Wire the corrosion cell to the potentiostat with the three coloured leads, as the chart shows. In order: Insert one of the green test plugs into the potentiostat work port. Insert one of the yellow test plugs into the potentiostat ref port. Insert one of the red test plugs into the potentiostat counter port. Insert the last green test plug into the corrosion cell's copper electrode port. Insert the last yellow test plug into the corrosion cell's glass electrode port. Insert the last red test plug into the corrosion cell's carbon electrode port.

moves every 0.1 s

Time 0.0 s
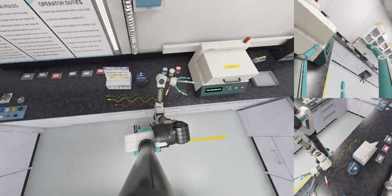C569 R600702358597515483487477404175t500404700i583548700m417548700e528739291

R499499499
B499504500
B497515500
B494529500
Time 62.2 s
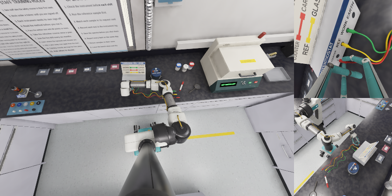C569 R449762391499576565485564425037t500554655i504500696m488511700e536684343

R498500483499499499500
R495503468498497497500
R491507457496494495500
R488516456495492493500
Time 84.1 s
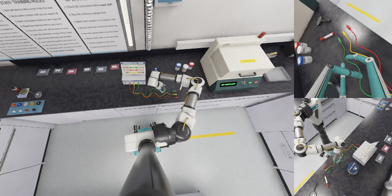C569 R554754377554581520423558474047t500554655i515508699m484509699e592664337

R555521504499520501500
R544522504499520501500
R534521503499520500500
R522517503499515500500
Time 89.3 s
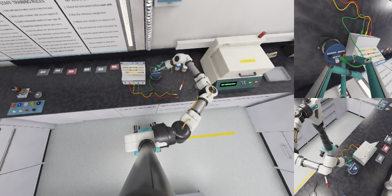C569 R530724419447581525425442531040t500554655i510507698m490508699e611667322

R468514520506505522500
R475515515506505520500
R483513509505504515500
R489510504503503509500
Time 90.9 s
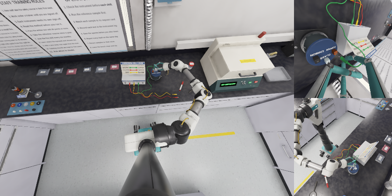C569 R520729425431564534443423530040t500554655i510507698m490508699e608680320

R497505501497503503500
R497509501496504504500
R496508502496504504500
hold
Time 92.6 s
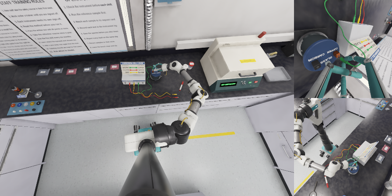C569 R517736428430563534446423533040t500554655i509507698m489510699e604684322

R499503498
hold
hold
hold
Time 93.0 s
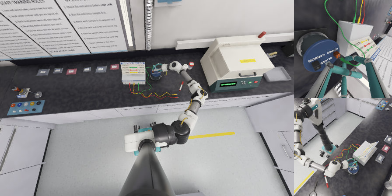C569 R517736428430563534446423533041t500554655i509507698m490511699e604684322

R501496497
R503491495
R504488494
R503487494
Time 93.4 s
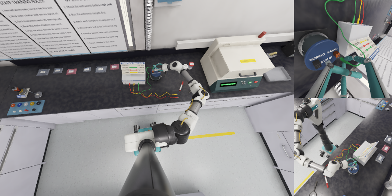C569 R518734427430563534446423533040t500554655i509506698m489510699e606683321

hold
R500495497
hold
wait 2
R498497498498502501500
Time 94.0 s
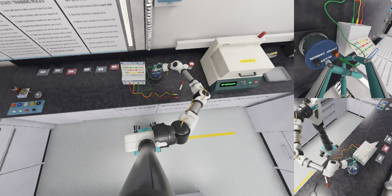C569 R519733427430563534446423533040t500554655i509506698m489510699e607682321

R498497498495504502500
R498497498494506503500
R498498498493507504500
R498498498
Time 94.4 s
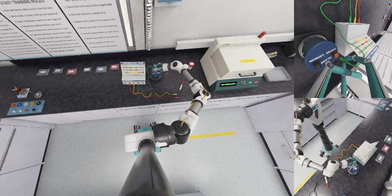C569 R519732426430563534450423541040t500554655i509506698m489510699e607682321

hold
hold
hold
R498500500497503499500
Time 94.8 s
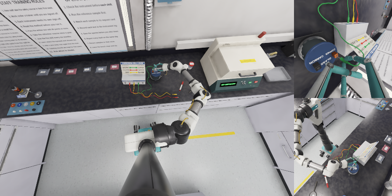C569 R518732426430563534452424544040t500554655i509506698m489510699e607682320

R497502501494504498500
R495503502495504498500
R495505502497502499500
R496505502
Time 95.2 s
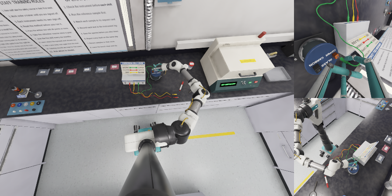C569 R517734427433566533453427550040t500554655i509506698m489510699e606681322

R498504502
R498504501
R498504499
hold
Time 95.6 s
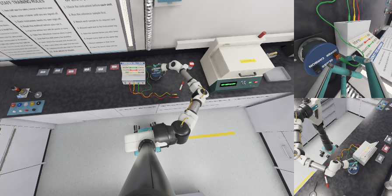C569 R517736428433566533453427550040t500554655i509506698m489510699e604682323

hold
hold
hold
Ri486491494m511490497
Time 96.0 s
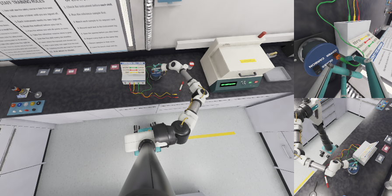C569 R517736428433566533453427550040t500554655i509506698m489510699e604682323

Ri477485488m522482489
hold
Ri480497492m521488490
Ri480503494m518492492
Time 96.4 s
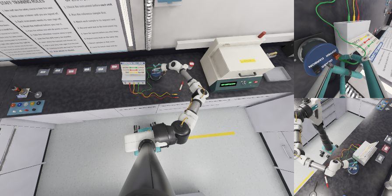C569 R517736428432566533453427550036t500554655i508494695m492503697e604682323

R500501499i480506494m518490492
Rm517489492
hold
hold
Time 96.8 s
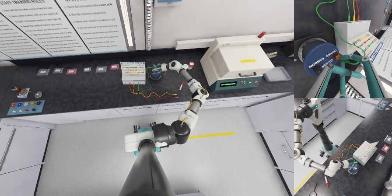C569 R517736428432566533453427550036t500554655i508495695m491503697e604682323

hold
R500503500
R500505500
R500507500
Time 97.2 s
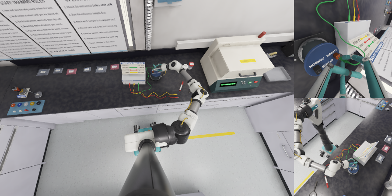C569 R517737429432566533454427550035t500554655i508497696m491503697e604682323

R500507500
R500505500
hold
hold
R498504500
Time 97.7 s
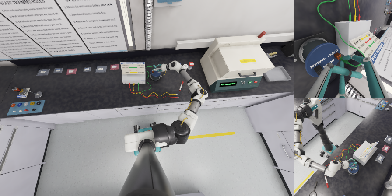C569 R517738429432566533454427550035t500554655i508500696m491500696e604683324

hold
R498505500
R497505500
hold
hold
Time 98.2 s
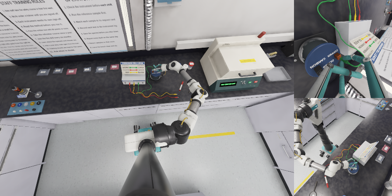C569 R517738429432566533454427550035t500554655i508500696m491500696e603683324

R499505500
R499505499
R498505500
R496505501
R497505500
R499505499
R499505499
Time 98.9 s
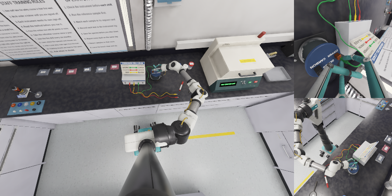C569 R517738429432565533454427550035t500554655i508500696m491500696e603683324

R498505500
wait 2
R498505500
R499505499
R497505500
R496505501
R497505500
R499506499
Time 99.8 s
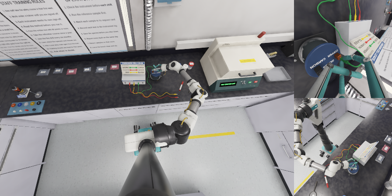C569 R517738429432565533454427550035t500554655i508501696m491500696e603683324

hold
R498506500
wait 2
R498505500
R499505499
R497505500
R496506501
R497506500
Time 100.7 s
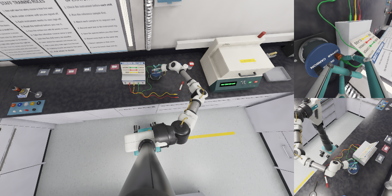C569 R517738430432565533454427550035t500554655i509501696m491500696e603683324

R499506499
hold
R498506500
R497505500
hold
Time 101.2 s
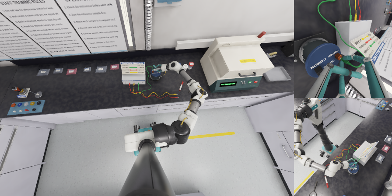C569 R517738429432565533454427550035t500554655i509501696m491500696e603684324

hold
Ri514508499m486508499
Ri511507497m489507497
Ri512507497m489507497
Ri506504502m495505502
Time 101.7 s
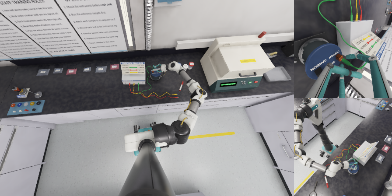C569 R517740429433566533453427550050t500554655i519508693m481506693e603684323

Ri499501505m501502505
Ri494499505m505500505
Ri494499504m505499503
Ri497500502
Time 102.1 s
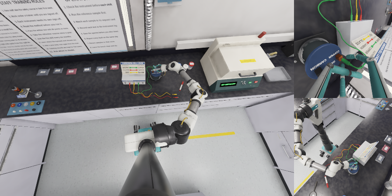C569 R517740429433566533453427550048t500554655i517509698m483508699e603684323

Ri499500501m501500501
hold
hold
R500495499503497498500
R500491498506494496500m501501500
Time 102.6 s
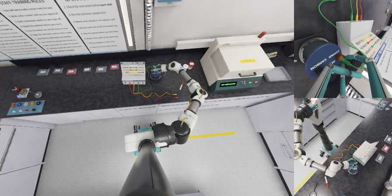C569 R517740429433566533452427548047t500554655i516509699m484508700e603684323

R500485498508492495500
R500482497509491495500
R501483498509491495500
R500487498508491495500
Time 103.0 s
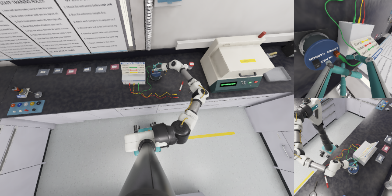C569 R518734428433567533443426535047t500554655i516509699m485509700e604681323

R499492498506494496500
R499496498503497498500
R499498498
hold
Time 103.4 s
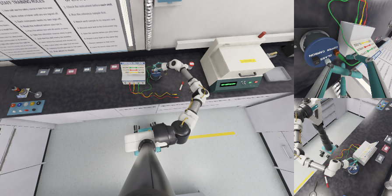C569 R518733428434567533440426529047t500554655i516509699m485509700e605680323

hold
Ri490495500m510494500
Ri480489492m520488492
Ri481489492m519489492
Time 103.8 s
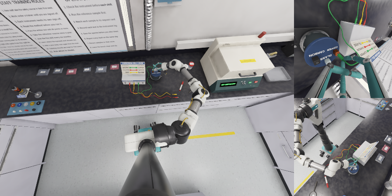C569 R518733428434567533440426529034t500554655i508502697m493502698e605680323

Ri482490491m517491491
Ri478493490m521493490
Ri478495491m522494491
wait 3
R500503498
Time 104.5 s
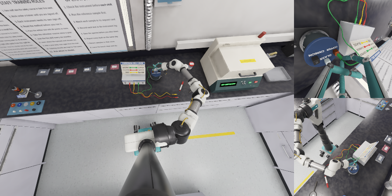C569 R518733428434567533440426529033t500554655i507500696m493500697e605680324

R501507498
R501511498
R502516497
R502520497
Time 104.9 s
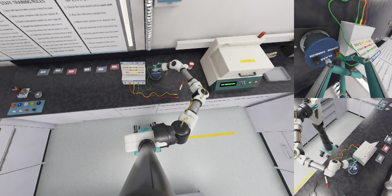C569 R518734429433566534440425529034t500554655i507504697m493504697e605681324

R502523497
R502523497i482491492m518490492
R502520497i482490492m518490492
hold
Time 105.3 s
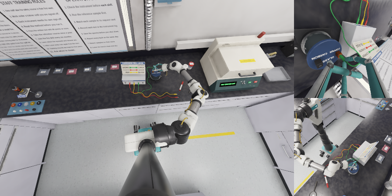C569 R519737430433565534441424528039t500554655i508510697m494510698e605683324

R501518498i481487492
hold
Ri485489494
hold
R499515498
R498511498
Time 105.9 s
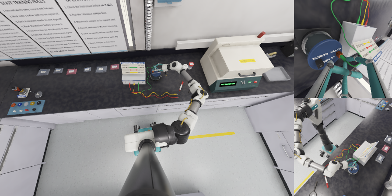C569 R520737430432565534441424528042t500554655i509512698m495512697e605684324

R497506499
R495498499
R494491500
R495488500
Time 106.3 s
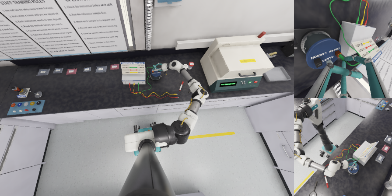C569 R518736429433566533440425529035t500554655i509506697m494505697e604682324

R496488499i486495495m516493493
Ri486499496m515497495
R498492498i487499496m514498495
Ri488498496m513497495
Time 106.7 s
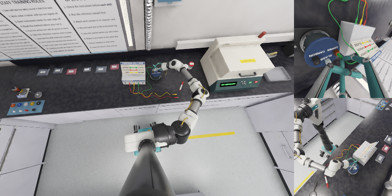C569 R518734428434567533440426530031t500554655i507500696m496499696e604681323

Rm514496494
hold
Ri510506500m487508502
Ri509506498
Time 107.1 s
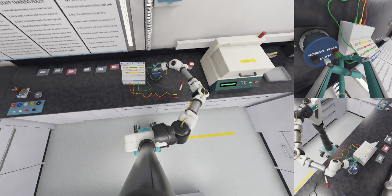C569 R517733428434567533440426530032t500554655i508499696m495498696e604680323

Ri508506498m487509502
Ri507506501m492506501
Ri502504504m499503501
Ri499503504m502501501
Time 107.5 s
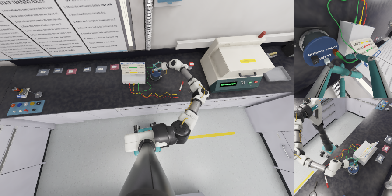C569 R517733428434567533440426530050t500554655i518508696m481508698e604680324

Ri497501503m503500501
hold
hold
hold
R503497497500500499500
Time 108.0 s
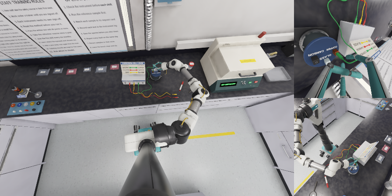C569 R518733428434567533440426530047t500554655i516509699m484508699e604680324

R508494494499499497500
R516489489498497491500
R523486482497496485500
R531485475496495480500
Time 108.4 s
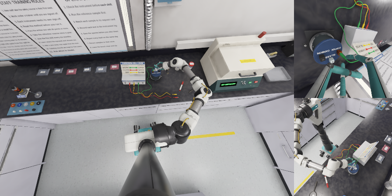C569 R524730424441575529431434529047t500554655i516509699m484508699e607676323

R536488467495494478500
R539492462494494477500
R538496458494494477500
R535502456494494477500e515477489
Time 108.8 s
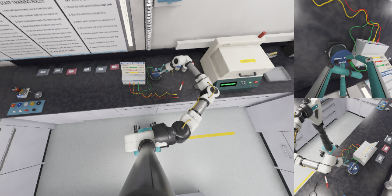C569 R539729411462590521414457527047t500554655i516509699m484508699e613666320

R532506456494494477500
R530511455494494477500
R529515455494494477500
R528519455494494477500
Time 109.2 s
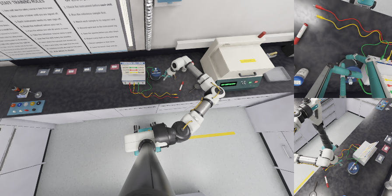C569 R552734395487598513404484522047t500554655i516509699m484508699e617660317

R526521456494494477500
R525525457494494477500
R524529458494494477500
R523532461494494478500
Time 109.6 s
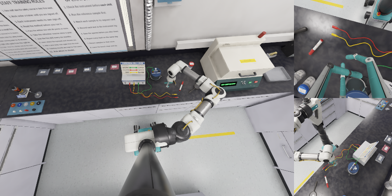C569 R563744380513599506402512515047t500554655i516509699m484508699e618659316

R522536463494494478500
R522538468495494477500
R520539473495494477500e484511515
R516536481495494477500
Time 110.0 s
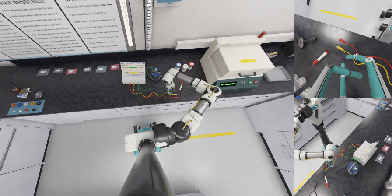C569 R572757369539592502408539506047t500554655i516509699m484508699e615663319

R512531488495495478500
R508523494496496483500
R505515497498497489500
R503507497
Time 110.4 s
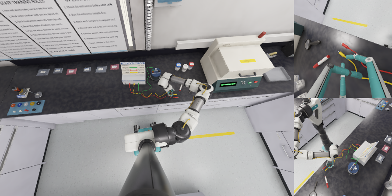C569 R577765366556583500417556500047t500554655i516509699m484508699e607668325

hold
hold
hold
R506503500499501500500
R514508500
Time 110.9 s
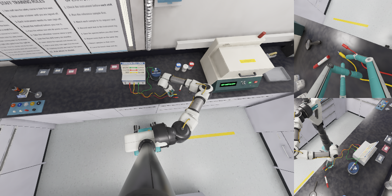C569 R578766367557582500418557500047t500554655i516509699m484508699e607668326

R520514499
R519517499500501500500
R513516499
R506512499
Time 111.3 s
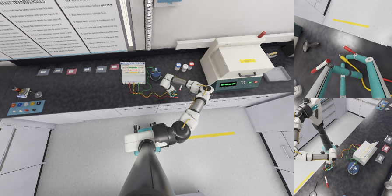C569 R584772367557582499418557501047t500554655i516509699m484508699e609670324

R501506499
hold
R500501499i499503501m500503501
Ri499505501m501505501
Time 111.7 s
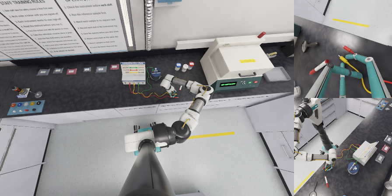C569 R585773367557582499418557501046t500554655i516507699m485507699e609671324

Ri499506502m501507502
Ri489499500m510499500
Ri483495494m517495494
Ri487495494m514495494
Ri491500496m510500496
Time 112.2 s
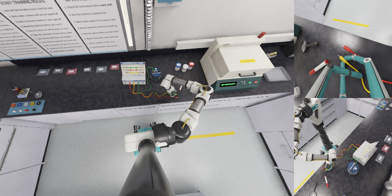C569 R585774367557582499418557501038t500554655i510504698m490504698e609671323

Ri491502498m509502498
Rm508502498
hold
hold
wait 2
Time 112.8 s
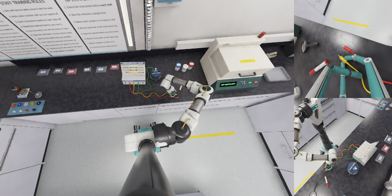C569 R585773367557582499418557501039t500554655i510505698m490505698e609671324

R499494499
R499488499
R499476501501501504500
R497464504502502508500
